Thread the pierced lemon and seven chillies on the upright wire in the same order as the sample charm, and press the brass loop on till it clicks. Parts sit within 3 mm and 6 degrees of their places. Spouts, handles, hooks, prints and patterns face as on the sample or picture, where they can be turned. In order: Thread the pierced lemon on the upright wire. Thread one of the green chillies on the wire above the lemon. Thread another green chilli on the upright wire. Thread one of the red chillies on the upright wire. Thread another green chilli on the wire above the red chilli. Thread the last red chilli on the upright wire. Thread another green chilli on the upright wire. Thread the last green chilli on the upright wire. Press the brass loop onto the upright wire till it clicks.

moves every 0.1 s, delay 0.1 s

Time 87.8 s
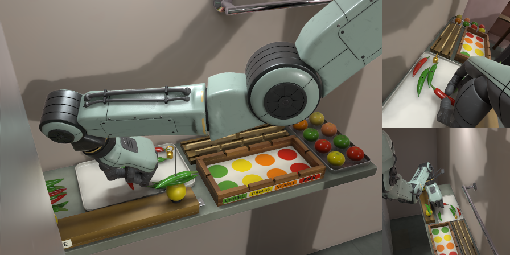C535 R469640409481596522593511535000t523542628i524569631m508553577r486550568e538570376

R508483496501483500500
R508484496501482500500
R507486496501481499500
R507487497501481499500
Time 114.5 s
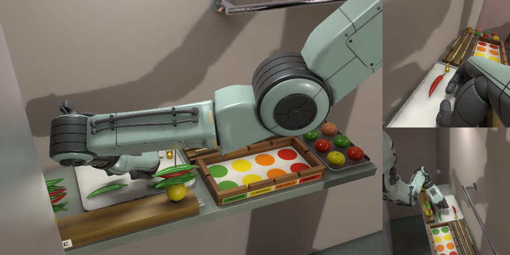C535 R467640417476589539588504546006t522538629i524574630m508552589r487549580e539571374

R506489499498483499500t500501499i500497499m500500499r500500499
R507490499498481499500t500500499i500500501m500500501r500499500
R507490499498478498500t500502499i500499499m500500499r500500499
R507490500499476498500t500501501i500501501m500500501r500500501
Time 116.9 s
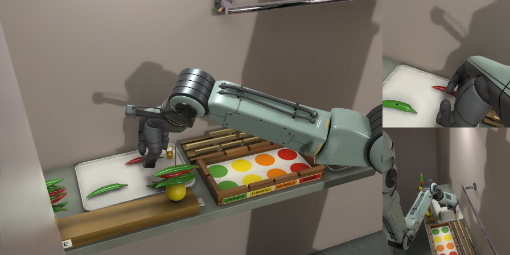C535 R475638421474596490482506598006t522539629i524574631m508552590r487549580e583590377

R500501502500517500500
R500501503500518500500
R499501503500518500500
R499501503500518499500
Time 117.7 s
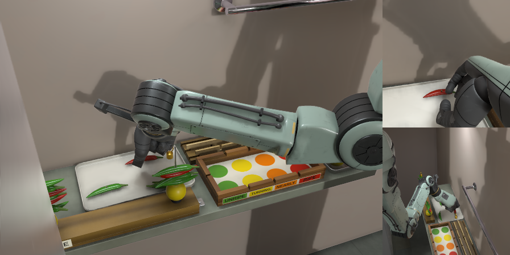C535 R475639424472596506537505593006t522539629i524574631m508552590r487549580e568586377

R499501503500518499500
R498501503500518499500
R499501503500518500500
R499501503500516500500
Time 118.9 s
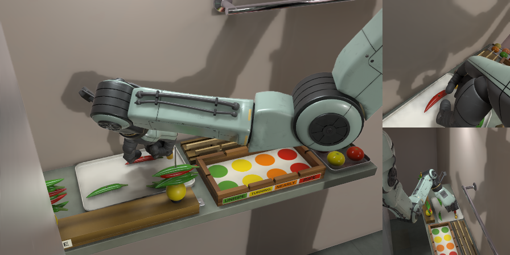C535 R474640427477596516571505570006t522539629i524574631m508552590r487549580e553579379

R493508508
R492511509
R492511507
R496510501
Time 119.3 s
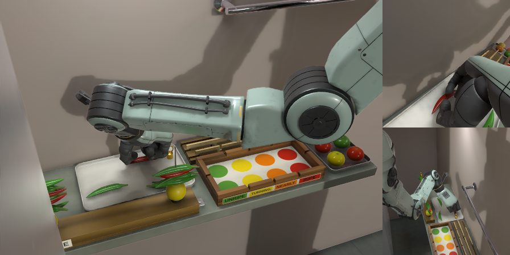C535 R471645430477596516571505570006t522539629i524574631m508552590r487549580e548577381

R498507495
R499504488
R498502482
R497502479
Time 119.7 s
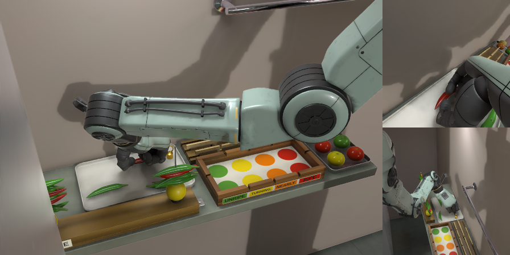C535 R470646426477596517571505570005t522539629i524574630m508552590r487549580e548576379

R497501479
R498499481
R499496485499499500500i499501502
R501490492499495500500
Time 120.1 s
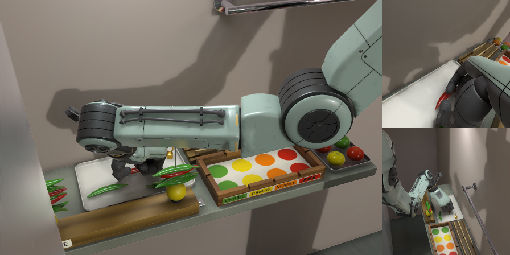C535 R469646418477596516571505571006t522539629i524575631m508552590r487549580e548577376

R503485500500490500500i499500500
R506487504500483500500i500499499
R507493504500478500500
R507497504500476500500
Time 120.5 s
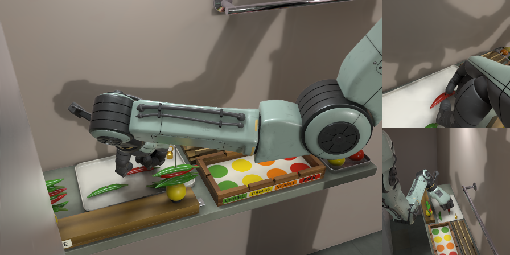C535 R471641418474596510551505586006t522539629i524574631m508552590r487549580e559583376

R507497504500476500500
R508498504500477501500
R507498504501477501500
R507498503501476501500
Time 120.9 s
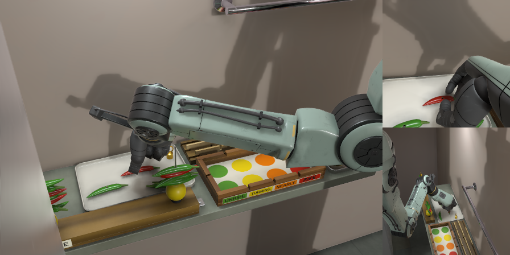C535 R474640419472596500517505598006t522539629i524574631m508552590r487549580e573588376

R507498503500476500500
R507498503500477500500
R506498503500479501500
R504498502500485501500
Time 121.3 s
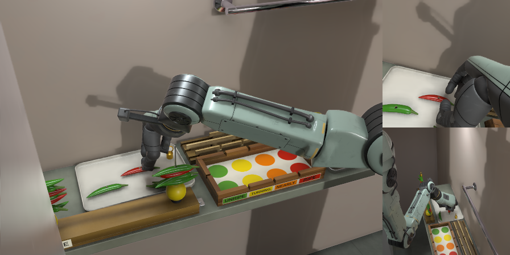C535 R477639420474596490481505598006t522539629i524574631m508552590r487549580e585591376

R502499502500491500500
R501500501500495500500
hold
hold
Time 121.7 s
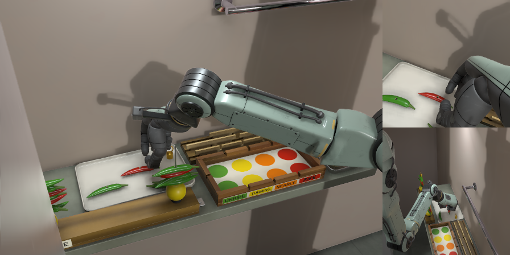C535 R477638420475596488472505596006t522539629i524574631m508552590r487549580e587591376

hold
R498503500502499501500
R495507500504498501500
R492515502503498501500
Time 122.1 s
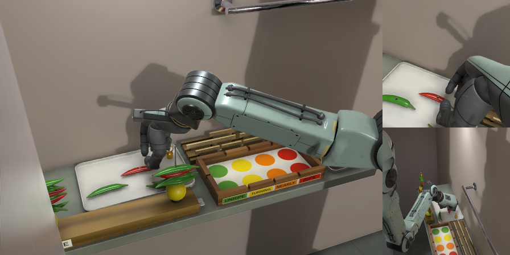C535 R476640421474596490471502596006t522539629i524574631m508552590r487549580e587591376

R489521505502499501500
R492520505
R495513502
R498506501
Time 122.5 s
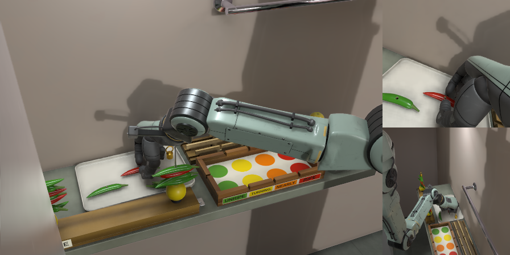C535 R473648422474596491470500595006t522539629i524574631m508552590r487549580e584591377

hold
hold
Rt500501500i500498500
Rt500505500i501495500
hold
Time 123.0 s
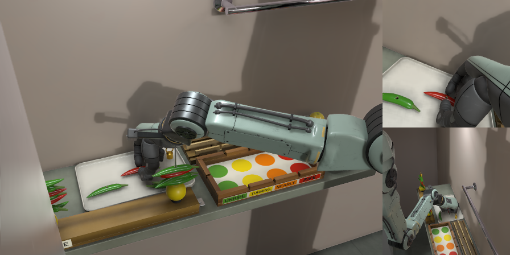C535 R473648422474596492470500595004t522540629i524573631m508552590r487549580e584591377

Ri501495500
Rt500499499i500499499
Rt500501498i500497498m500500498r500500498
Rt500502498m500500496r500500496
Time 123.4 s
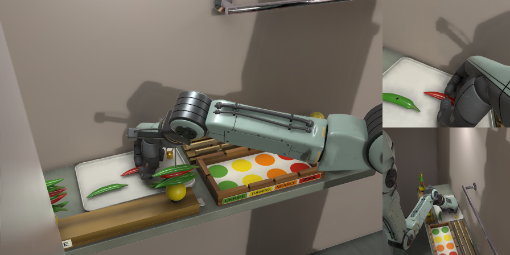C535 R473648422474596492470500595001t522541629i524570630m508552589r487549580e584591377

Rt501504498i501497498
Ri501497499m500500496r500500496
Rt501504498i501496498m500500496r500500497
Rt500505498m500500496r500500497
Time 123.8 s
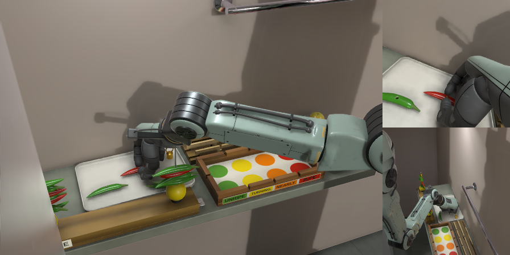C535 R473648422474596492470500595001t523541628i525570630m508552584r487549575e584591377

R500498500i500495498m500500496r500500497
R500493500t500506498m500500496r500501497
R500487499500502500500
R500485499500508500500t501506498i501494498m500500497r500501497
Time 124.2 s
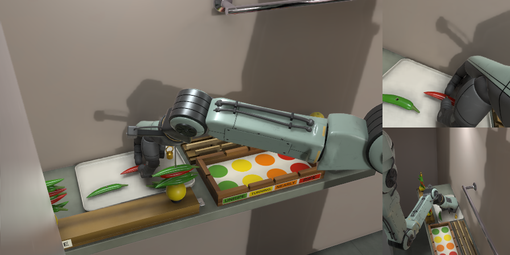C535 R473645422473596492471500596000t522542628i524570631m508553579r487549571e584591377

R500487498500514500500
R500491497500520500500i501494497m500501497r500501497
R501493496500525499500
R501495496500529499500
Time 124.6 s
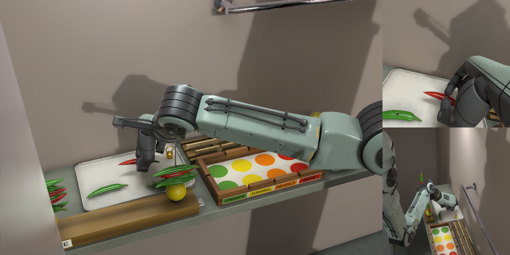C535 R473641421472596500501500600001t522542629i524569631m508553576r487551568e578589376

R501497496500532500500
R500499496500534499500
R500499495500535499500
R500500495500535499500
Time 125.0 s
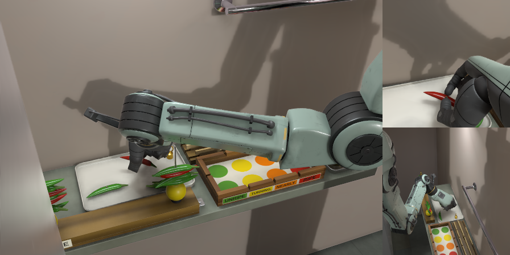C535 R474640420475596514550500587001t522542629i524569631m508554576r487551568e562584376

R500501496499534499500
R500501497499533499500
R500502497499532499500
R500503497499527499500
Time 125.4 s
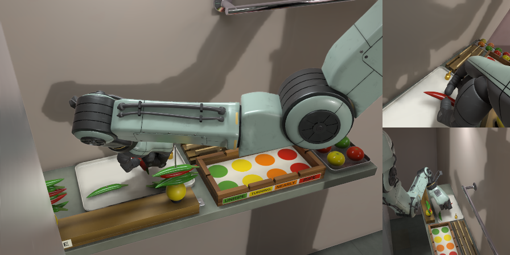C535 R474641419485596524586500551001t522542629i524569631m508554576r487551568e543573377

R500504498499522499500
R500509498499516500500
R500514499499511500500
R500515500499506500500
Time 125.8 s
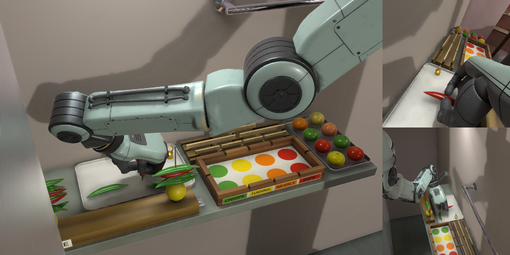C535 R474645418493596527596500527001t522542629i524569631m508554576r487551568e530563380

R499512500
R500507500
R500502500500500500500
hold
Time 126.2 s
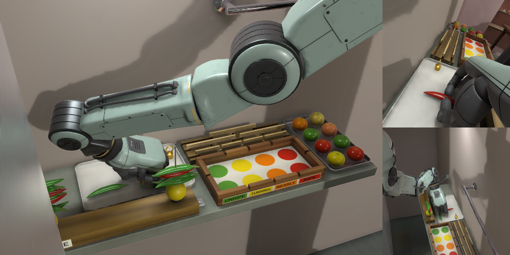C535 R474648418493596527597500525001t522542629i524569631m508554576r487551568e527559381

hold
Rt501505498i501495498r500501500
Rt500502499i500498499
Rt500499500i500501500r500499500
Rr500499500
Rt500499500i500501500
Rt500498500i500502500
Rt500497500i499503500
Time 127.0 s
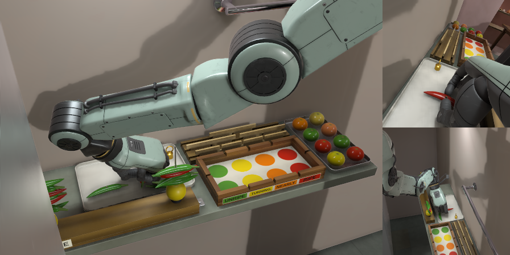C535 R474648418493596527597500525003t522540629i524571631m508554576r487550568e527559381

Rt500494500i499507500m500499503r500499502
Rt500496500i499505500m500499507r500499506
Rt500498500m500498509r500498509
Rm500499508
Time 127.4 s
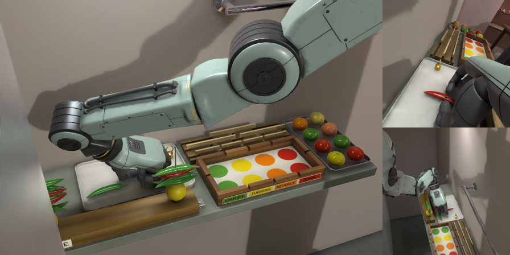C535 R474648418493596527597500525010t522536629i523577631m508552582r487549573e527559381

Rm500500507r500499506
hold
R500494500m500501503
R501486500500499500500t500501500i500499500r500500501
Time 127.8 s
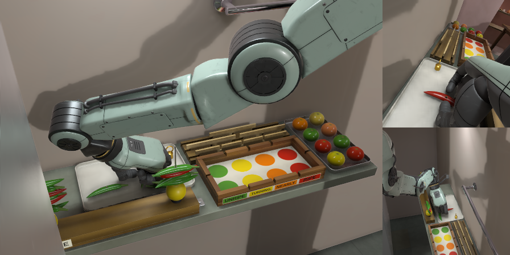C535 R474647418493596527597500525010t522536629i523577631m508552589r487548579e528560381

R501485501498493499500
R500486501497485499500t500503499i500497499m500500499r500501499
R501487502496480498500t500502500i500498500m500500501r500500501
R501488502495474497500t500501499i500498499m499500500r500501500
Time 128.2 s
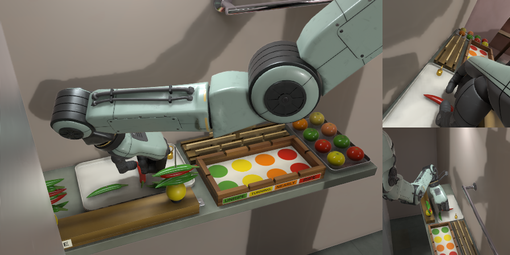C535 R474641418490597520590500544006t522538628i524575630m508552589r487548579e538569379

R500489503495469496500t500499500i500499500m500500501r500500501
R500490503495467495500t500499500
R499490503496467495500t500502499i500497499m500500498r500500498
R499490503497466494500t500499500i500500501m500501500r500500501
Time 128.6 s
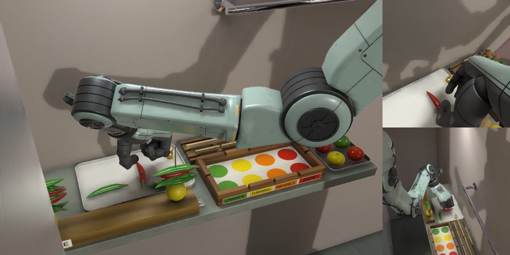C535 R474636419490599507558500581006t522538628i524574630m508552589r487549579e551578378

R499491502497465494500t500501500i500501500r500500501
R499492502498465495500t500500501m500500501r500500501
R499494502500465496500
R499497501500464497500
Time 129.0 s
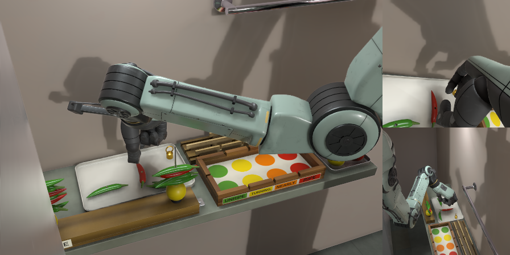C535 R474632420497600500508500600006t522538629i524574630m508552589r487549580e562584377

R500499501500464498500
R500500502500464500500
R499501501500465501500
R500502501500467501500
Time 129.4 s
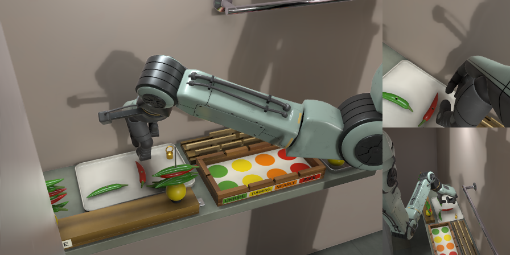C535 R473632420499600500454500589006t522538629i524574630m508552589r487549580e575588378

R500503501499468502500
R500505502498469502500
R500506502498471502500
R500506501497472502500
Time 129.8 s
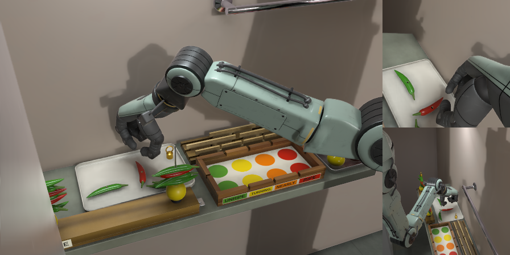C535 R473634421498600498418500558006t522538629i524574630m508552589r487549580e582590379

R499506501497472501500
R499506502497473501500
R499507502496472501500
R499507502495471501500
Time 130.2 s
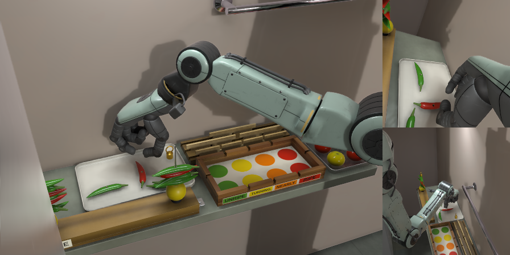C535 R473636421499600492402500518006t522538629i524574630m508552589r487549580e579589384

R499505502496474501500
R500504502497481500500
R500502501498489500500
R500501500
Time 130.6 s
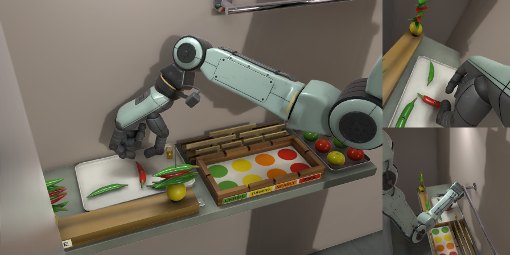C535 R473638422501599488401500488006t522538629i524575630m508552589r487549580e574587390

R500500500
hold
hold
R500506499
R501512497
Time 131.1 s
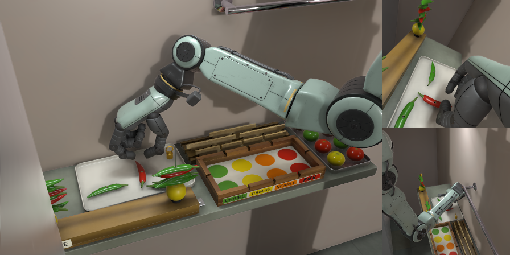C535 R473638422501599488401499487006t522538629i524575630m508552589r487549580e574587390

R501517495500500499500
R501520495
R501517496
R501511497
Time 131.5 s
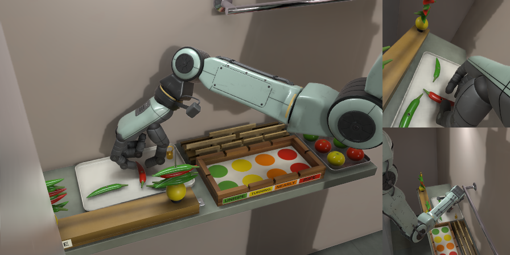C535 R474646420502599488401501487006t522538629i524575630m508552589r487549580e574587389

R500505499
hold
hold
Rt500502500i500499500
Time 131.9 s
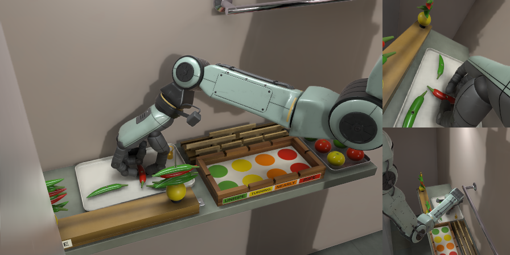C535 R473648419502599488401500487006t522538629i524574630m508552589r487549580e574587389

Rt500505500i500496500
hold
Rt500504500i501495500
Rt500498500i500500501
Rt500500499i500498499r500500499
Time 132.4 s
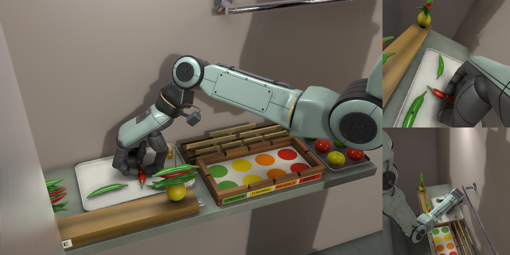C535 R474648419502599488401500487001t522542629i524571631m508552589r487549580e574587389

Rt500502498i500497498m500500497r500500497
Rm500500496r500500496
Rt501504499i501496499
Ri501496498m500500496r500500497
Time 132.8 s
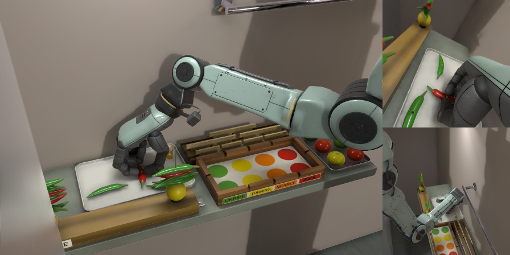C535 R474648419502599488401500487001t522542628i524570630m508552586r487549576e574587389

Rt501505498i501495498m500500496r500500497
R500499500500501500500t500506498i501494498m500500496r500500497
R500492498500503500500m500500496r500501497
R501483496500505500500i501494497m500500496r500501497
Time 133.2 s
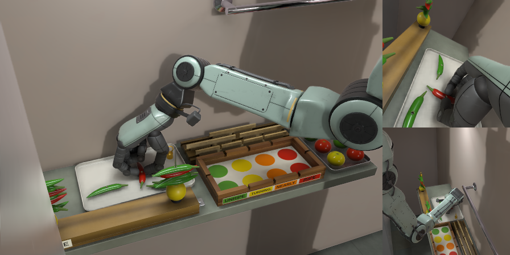C535 R473647419502599488401500489000t522542629i525570631m508552581r487549573e575587389

R502473494500510500500r500501497
R503466493500515500500t501506497i501494497m500501497r500501497
R504467492500517500500
R505472492500518500500
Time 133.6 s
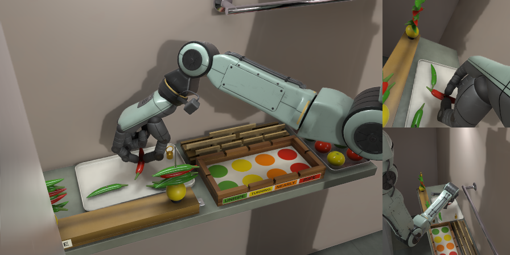C535 R475633416499599488401500510000t522543629i524570631m508553577r487550569e580589384

R506477492500519499500m500501499r500501498
R506480493500519499500
R506482494500518500500
R506483494500518500500
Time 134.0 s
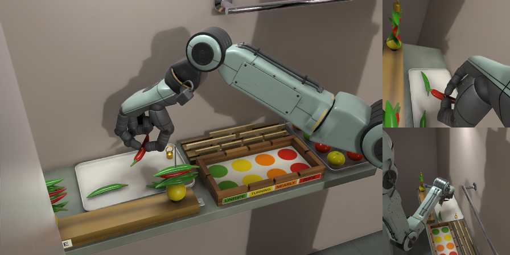C535 R477624413496599489408500538000t522543629i524570631m508554576r487551567e586591379

R506485494500519500500
R506486494500519500500
R506486493500519499500
R506486493500519499500
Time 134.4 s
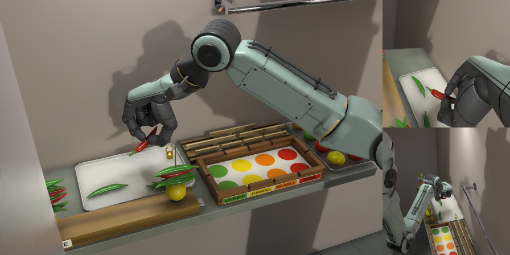C535 R480617410492599490423500564000t522543629i524570631m508554576r487551567e588591376

R506486494500518500500
R506486494500518500500
R507486493500519499500
R508487492500519499500
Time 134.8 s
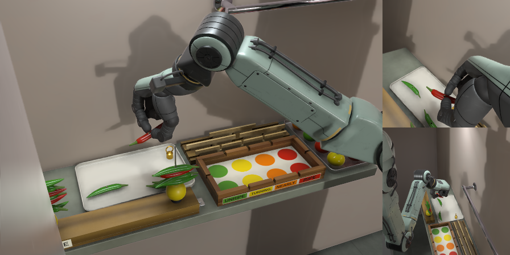C535 R483611408489599493445500584000t522543629i524570631m508554576r487551567e586591375

R509488489500518499500
R512488486500518499500
R517490480499516499500
R521495476499512499500
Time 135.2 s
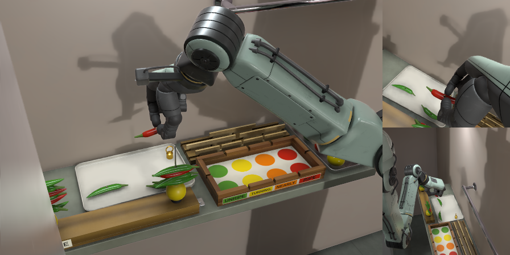C535 R489605401488599496470500595000t522543629i524570631m508554576r487551567e584591373

R519499478500507499500
R513502484
R506502492
hold
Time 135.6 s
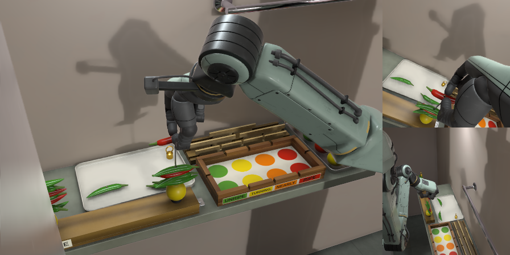C535 R495605394488599497477500597000t522543629i524570631m508554576r487551567e588591371

R500501500
hold
hold
R500500500499499501500
R500500499499498503500
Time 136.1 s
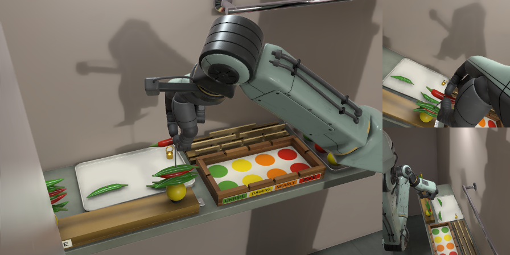C535 R495605394488599497476500597000t522543629i524570631m508554576r487551567e588591371

R502501499500497506500
R502502500499496509500
R502502500499495510500
R502502500499495509500
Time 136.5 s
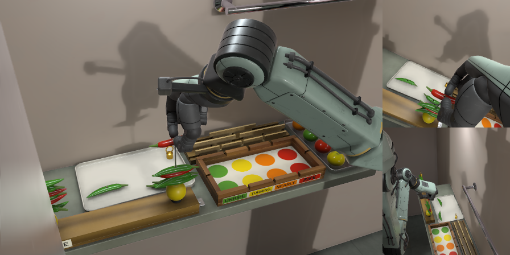C535 R495606394478597494471499596000t522543629i524570631m508554576r487551567e598592372

R501503500499496507500
R501503500499497506500
R501505500
R500508500
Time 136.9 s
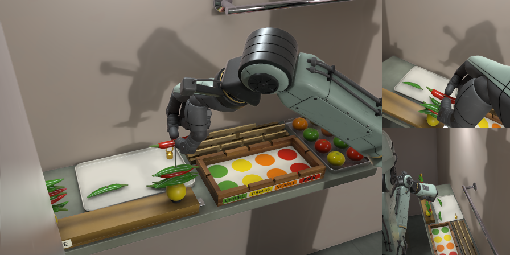C535 R495607394469595492466497594000t522543629i524570631m508554576r487551567e605592372

R500513500
R500517500
R500522500
R500525500
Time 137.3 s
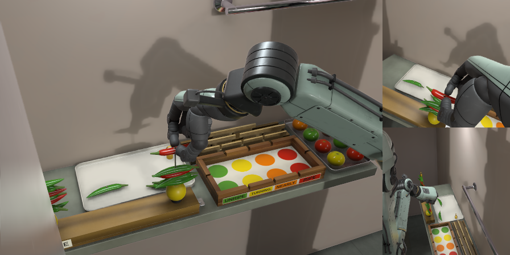C535 R495613394469595492466497594000t522543629i524570631m508554576r487551567e608592372

R500521500
R500513500
R500506500
hold
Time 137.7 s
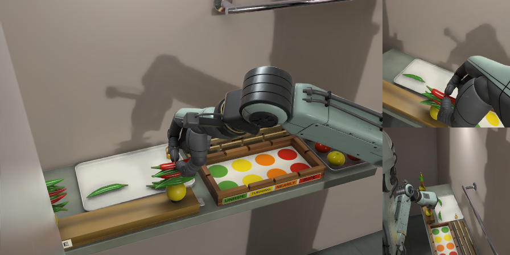C535 R495620394469595492466497594000t522543628i525570631m508554576r487551567e610592372

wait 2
R500501500t500503499i500497499
R500500500t500501500i500499500
Rt500499500i500501500
hold
Rt500498500i500502500
